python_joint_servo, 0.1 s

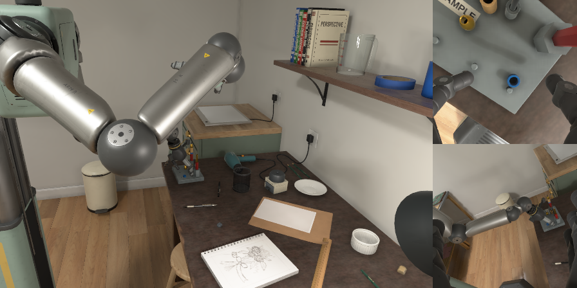R joints 52 45 -30 106 -68 35 170, 497 -56 1354, -12 96 -25, 92 1 -38, 126, tips 0 -75 145, 23 74 147, 0 74 147, -23 74 147. L joints 1 -2 13 84 20 -66 93, 510 375 811, 27 17 -95, 59 -81 2, 75, tips 0 53 145, 23 -100 132, 0 -40 142, -23 -102 130. Torso joints 926. Base. Camera 313 -984 1520, 24 89 -38, 97 -25 3
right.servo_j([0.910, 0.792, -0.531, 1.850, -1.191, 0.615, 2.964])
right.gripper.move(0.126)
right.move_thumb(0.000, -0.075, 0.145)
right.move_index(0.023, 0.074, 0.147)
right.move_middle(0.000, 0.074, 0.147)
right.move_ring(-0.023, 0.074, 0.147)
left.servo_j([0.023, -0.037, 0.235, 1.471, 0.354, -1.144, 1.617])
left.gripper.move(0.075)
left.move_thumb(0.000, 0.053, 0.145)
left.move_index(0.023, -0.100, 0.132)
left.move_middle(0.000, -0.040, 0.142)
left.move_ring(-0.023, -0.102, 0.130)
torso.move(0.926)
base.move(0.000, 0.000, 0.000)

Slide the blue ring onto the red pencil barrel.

right.servo_j([0.909, 0.793, -0.530, 1.851, -1.191, 0.615, 2.965])
left.servo_j([0.127, -0.022, 0.248, 1.376, 0.402, -1.306, 1.641])
left.gripper.move(0.059)
left.move_thumb(0.000, 0.044, 0.143)
left.move_index(0.023, -0.102, 0.130)
left.move_middle(0.000, -0.030, 0.131)
